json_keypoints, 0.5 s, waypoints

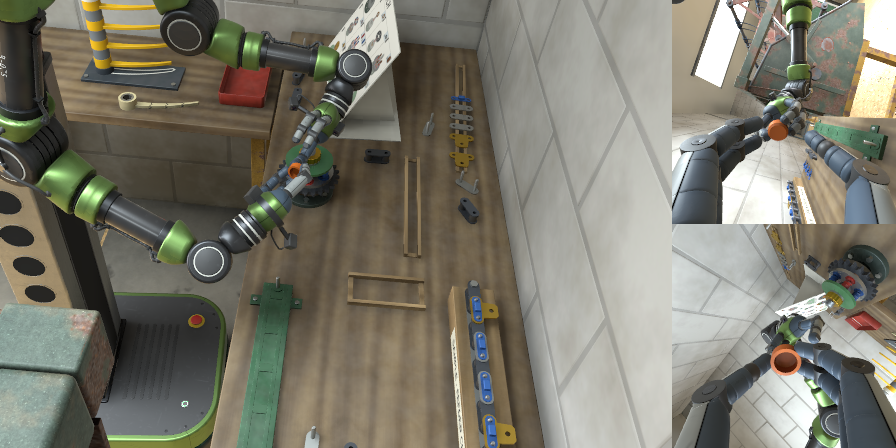R 420 -107 1078, 42 90 -6, -65 26 -72, 23, tips 0 -20 145, 12 19 146, -12 20 146. L 426 -36 1071, -42 -90 5, -20 4 -98, 45, tips 0 32 145, 12 -30 146, -12 -31 147. Base. Camera 401 -1008 1894, 8 69 -72, 100 -3 8
{"right": {"points": [369.1, -215.4, 1084.7, 433.7, -112.4, 1093.3, 406.1, -101.4, 1062.7], "thumb": [0.0, -20.0, 145.0], "index": [11.5, 19.5, 145.6], "middle": [-11.5, 19.9, 145.9]}, "left": {"points": [476.7, 73.0, 1064.2, 419.2, -34.3, 1038.7, 432.5, -36.8, 1102.6], "thumb": [0.0, 31.5, 145.2], "index": [11.5, -30.5, 146.3], "middle": [-11.5, -31.2, 147.1]}, "base": [0.0, 0.0, 0.000]}

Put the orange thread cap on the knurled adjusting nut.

{"right": {"points": [368.9, -215.7, 1084.5, 428.7, -110.8, 1088.0, 410.8, -103.6, 1068.1], "thumb": [0.0, -7.6, 140.8], "index": [11.5, 9.5, 142.3], "middle": [-11.5, 7.5, 141.4]}, "left": {"points": [476.6, 72.7, 1064.3, 419.1, -34.6, 1038.8, 432.4, -37.1, 1102.5], "thumb": [0.0, 31.8, 145.2], "index": [11.5, -30.9, 146.3], "middle": [-11.5, -31.1, 147.1]}, "base": [114.6, 10.2, -0.075]}
